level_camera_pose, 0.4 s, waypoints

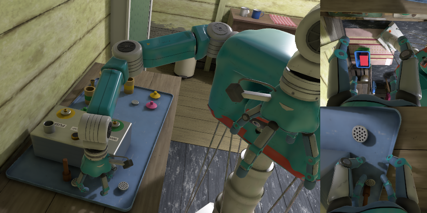R -111 641 500, 0 100 1, -79 0 -61, 53, tips 0 -33 123, 33 0 123, 0 33 123, -33 0 123. L 220 297 320, 0 100 0, -61 0 79, 126, tips 0 73 123, 73 0 123, 0 -73 123, -73 0 123. Base. Camera 679, 7 57 82, 99 -12 0
R472660375500600501421500439053t500500500i500500500m500500500r500500500 L555574330500600500439500579126t500500500i500500500m500500500r500500500 B500500500

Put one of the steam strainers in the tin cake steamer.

R467652377499600500416500446053
